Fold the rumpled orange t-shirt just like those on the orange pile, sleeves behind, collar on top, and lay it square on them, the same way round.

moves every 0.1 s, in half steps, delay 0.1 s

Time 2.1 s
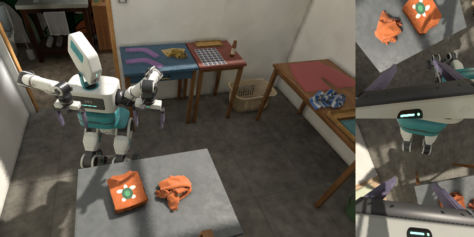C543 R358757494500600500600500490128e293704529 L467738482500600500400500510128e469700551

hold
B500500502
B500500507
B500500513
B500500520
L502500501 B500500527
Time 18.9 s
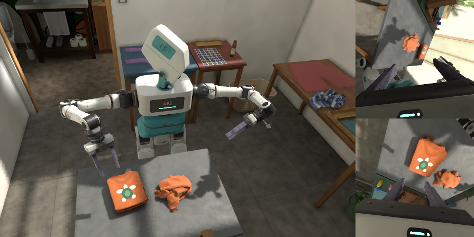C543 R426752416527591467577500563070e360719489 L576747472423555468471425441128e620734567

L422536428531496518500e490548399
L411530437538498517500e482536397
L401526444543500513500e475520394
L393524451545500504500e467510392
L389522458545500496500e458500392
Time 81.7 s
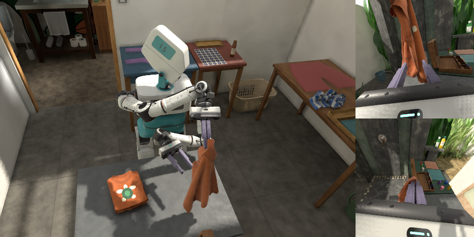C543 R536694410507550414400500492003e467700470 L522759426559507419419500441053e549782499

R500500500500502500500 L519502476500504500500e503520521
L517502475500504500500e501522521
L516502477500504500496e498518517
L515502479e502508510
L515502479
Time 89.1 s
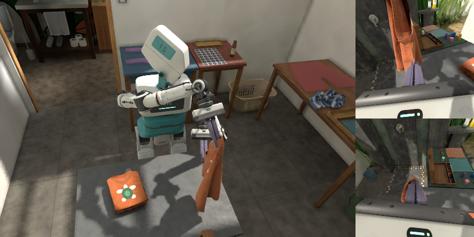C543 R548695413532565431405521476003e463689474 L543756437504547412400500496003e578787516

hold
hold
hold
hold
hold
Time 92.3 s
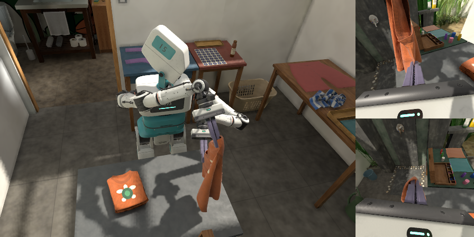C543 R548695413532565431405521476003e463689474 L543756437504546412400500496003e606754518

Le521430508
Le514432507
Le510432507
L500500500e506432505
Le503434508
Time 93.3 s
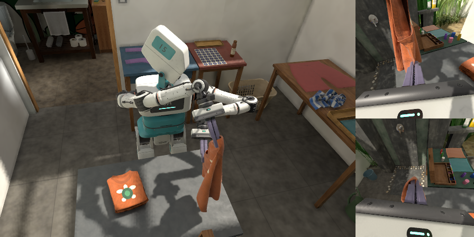C543 R548695413532565431405521476003e463689474 L543756438503547412400500496003e612723522

L500500500
hold
hold
hold
hold
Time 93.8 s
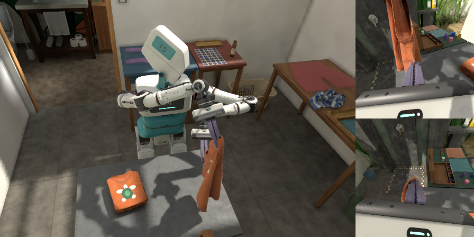C543 R548695413532565431405521476003e463689474 L543756437503547412400500496003e612723522

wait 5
R510502503507498495500 L503490521507496504500e503476508
R521504508513496488500 L508482542515492505500e501466512
R523506512513494487500 L510480552520492505500
R524508510514494485500 L511480550521492506500
R523508507516496486500 L510478547520492505500
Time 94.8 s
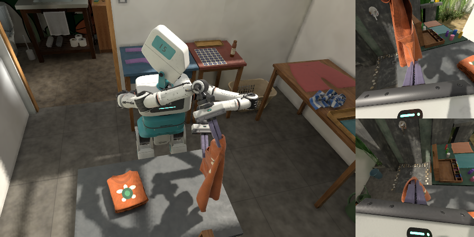C543 R552696414538568437408529475003e464689474 L545753445506555417400497492003e612718524

R521508508516496486500 L508478547519492507500
R521508511514494485500 L511478546519492507500
R521508508514494485500 L512478544520492505500
R521508508513496487500 L510478543520492505500
R520508510513496487500 L509478540521492508500
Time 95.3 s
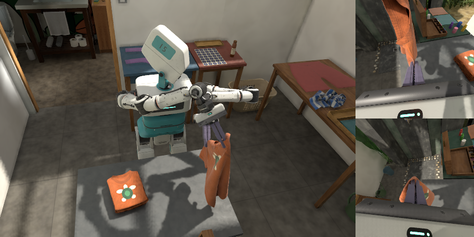C543 R558698417551570450414545476003e465692472 L547747458508569428402494483003e613711529

R520510510516494486500 L510478538519492507500
R517510506516494486500 L511478537520492505500e499476515
R515510505513494488500 L512476535517496506500e500484518
R516512508509494491500 L513476533513500504500e504494520
R516512508508494493500 L513476531512500504500
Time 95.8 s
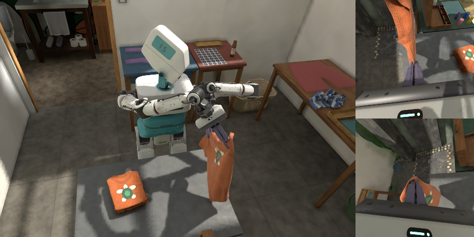C543 R563701419562569462422559480003e464696470 L550740469507581442403491476003e613706533

R516514508508494493500 L512474530511500505500
R513514509509494491500 L510474530511502505500
R513516509509494491500 L512474530512502504500
R513518506510492494500 L511474528512500504500
R513518509510492494500 L511474528512500504500
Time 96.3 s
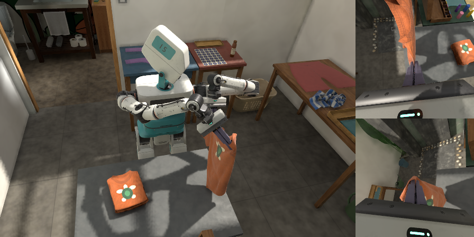C543 R567705421568567472427566480003e463701467 L553733478502587451403489476003e614706538

R513518509509494491500 L513474529511500505500
R512520508509494491500 L513474527511500505500
R512522508509492491500 L513474524512502504500
R512522508508492493500 L513474524512502504500
R509522509508494493500e492520489 L511474523512500504500e499484511
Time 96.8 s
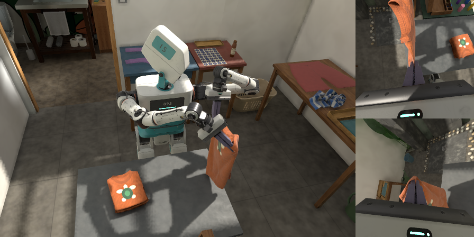C543 R570710424575564483434573482003e463707463 L557726485498592461404488476003e614704540

R511522510509494491500e491522487 L513472522512500504500e499480520
R509524509511494492500 L513472520509502504500e496480521
R508522506510494494500 L513474518509500504500e496484516
R504514504504496496500 L508484511e497490510
L501496503502500501500
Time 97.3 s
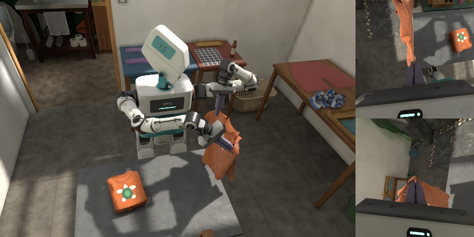C543 R573716426580560493440578485003e461714461 L560718491494595470404486476003e613700545

L500500500
hold
hold
hold
hold
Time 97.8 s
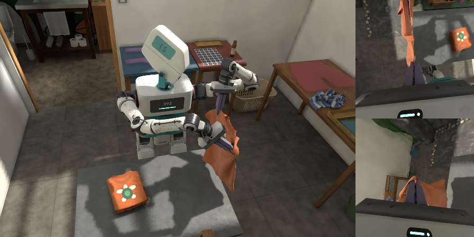C543 R573717426580559494441579485003e461715460 L561718491494596471404486476003e613699545

hold
hold
hold
hold
hold
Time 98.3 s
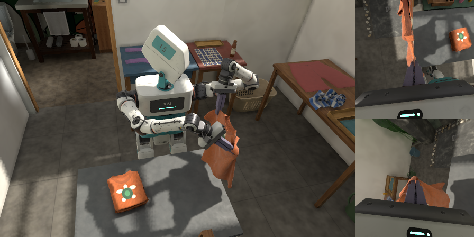C543 R573717426580559493441579485003e461715460 L560718491494596471404486476003e613699545

hold
hold
hold
hold
hold
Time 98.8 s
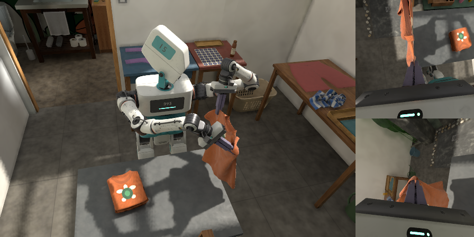C543 R573717426580559493441579484003e461715460 L560718491494596471404486476003e613699545

hold
hold
hold
hold
hold
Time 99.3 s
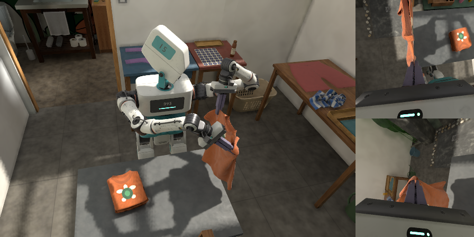C543 R573717426580559494441579484003e461715460 L560718491494596471404486476003e613699545

hold
hold
hold
hold
hold
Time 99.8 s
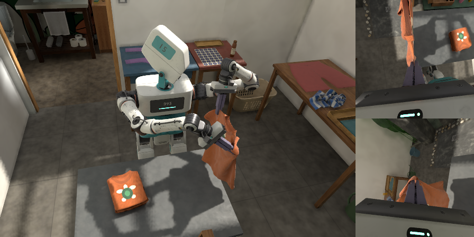C543 R573717426580559494441579484003e461715460 L560718491494596471404486476003e613699545

hold
hold
hold
hold
hold
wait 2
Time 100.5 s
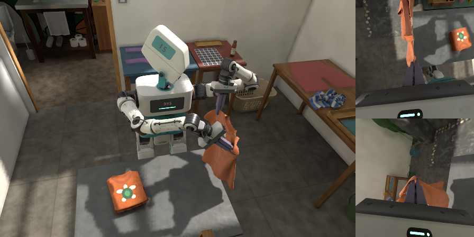C543 R573717426580559493441579484003e461715460 L560718491494596471404486476003e613699545

hold
hold
hold
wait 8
R522500504503500495500 L523500507
R542500510503500490500 L549502513
